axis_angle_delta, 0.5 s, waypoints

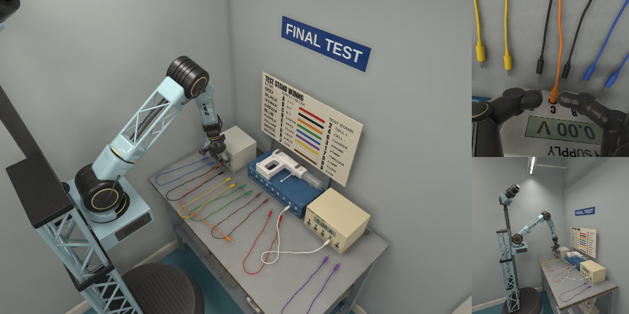R 684 144 82, 9 0 -100, -7 100 0, 19, tips 0 -23 157, 30 125 157, 0 20 160, -30 125 157. Camera -34 -911 1326, 45 56 -69, 76 -65 -4

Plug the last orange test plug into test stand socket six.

position: -11.2 -15.7 1.7; rotation: 0.02 0.04 -1.00 8.7; gripper: 1.9; thumb: 0.0 -0.1 0.1; index: 0.0 0.0 0.0; middle: 0.0 0.0 0.0; ring: 0.0 0.0 0.1
